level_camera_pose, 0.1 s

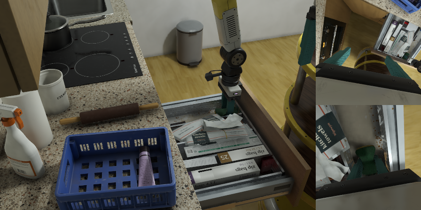R 235 843 1004, 0 100 0, -22 0 98, 36. L 302 349 517, 0 100 0, -36 0 93, 110. Camera 865, -3 62 78, 100 5 0
R559711501500600500478500598036 L576587379500600500464500593110

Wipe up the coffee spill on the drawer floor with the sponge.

R558711502500600500472500596034
